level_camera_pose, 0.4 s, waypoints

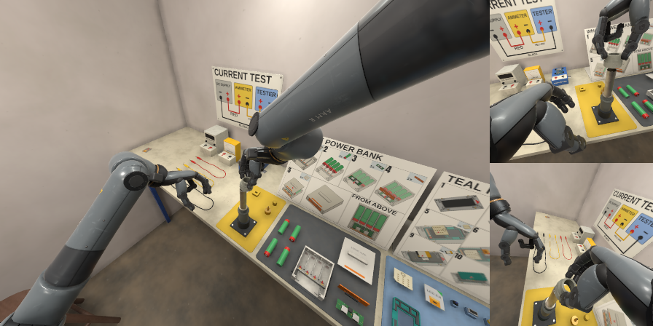R 7 340 360, -24 97 -7, -34 -2 94, 26, tips 17 21 124, 25 63 125, 6 63 124, -13 41 61. L -152 424 356, 41 89 -23, -46 -2 -89, 60, tips 17 -8 124, 27 -85 125, 6 -85 125, -13 -40 66. Base. Head 3 38. Camera 574, 0 61 79, 100 0 0
R502585340476597493466498594026t500500500i500500500m500500500r500500500 L462606339541589477454498411060t500500500i500500500m500500500r500500500 B500500500 E500500

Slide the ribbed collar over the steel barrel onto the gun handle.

R499586339479598497466496594011t501505499i500497499m500498499r500500499 Lr500500501
